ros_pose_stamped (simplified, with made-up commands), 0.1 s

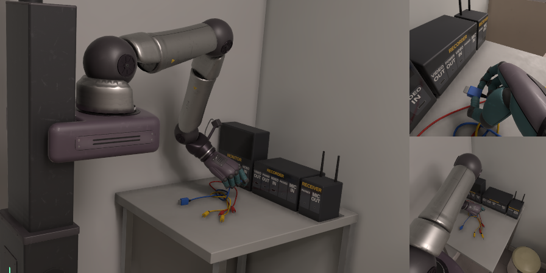R 597 148 44, 55 6 -84, 14 -99 2, 6, tips 20 32 107, 18 63 108, 6 45 62, -10 43 55, -22 42 50. Base. Camera -484 -1042 556, 60 77 -22, 79 -60 7
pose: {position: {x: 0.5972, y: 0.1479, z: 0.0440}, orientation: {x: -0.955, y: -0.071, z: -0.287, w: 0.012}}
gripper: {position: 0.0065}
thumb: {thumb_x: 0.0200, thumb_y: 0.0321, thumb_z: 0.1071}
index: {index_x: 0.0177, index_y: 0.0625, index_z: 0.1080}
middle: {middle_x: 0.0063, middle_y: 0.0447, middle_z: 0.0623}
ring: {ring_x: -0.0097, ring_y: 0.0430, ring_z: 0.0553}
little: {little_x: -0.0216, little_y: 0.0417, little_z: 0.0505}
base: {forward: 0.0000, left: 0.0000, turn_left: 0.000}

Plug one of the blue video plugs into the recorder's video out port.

pose: {position: {x: 0.6178, y: 0.1471, z: 0.0372}, orientation: {x: -0.964, y: 0.013, z: -0.266, w: -0.014}}
gripper: {position: 0.0000}
thumb: {thumb_x: 0.0200, thumb_y: 0.0446, thumb_z: 0.1006}
index: {index_x: 0.0197, index_y: 0.0510, index_z: 0.1021}
middle: {middle_x: 0.0063, middle_y: 0.0447, middle_z: 0.0624}
ring: {ring_x: -0.0099, ring_y: 0.0432, ring_z: 0.0550}
little: {little_x: -0.0214, little_y: 0.0417, little_z: 0.0502}
